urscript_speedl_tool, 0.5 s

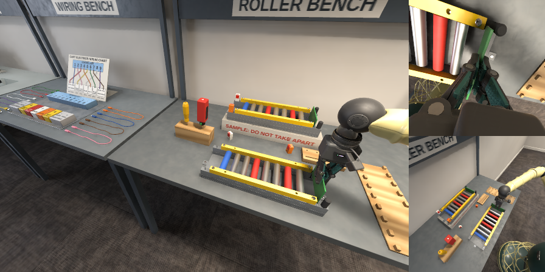R 388 441 358, 0 100 -1, 93 0 -37, 3. Base. Camera 541, 0 61 80, 100 0 0

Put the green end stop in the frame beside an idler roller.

speedl(in_tool([0.000, -0.001, 0.023, 0.00, 0.00, 0.00]), a=5)
rq_move(255)
set_base([0.000, 0.000, 0.000])
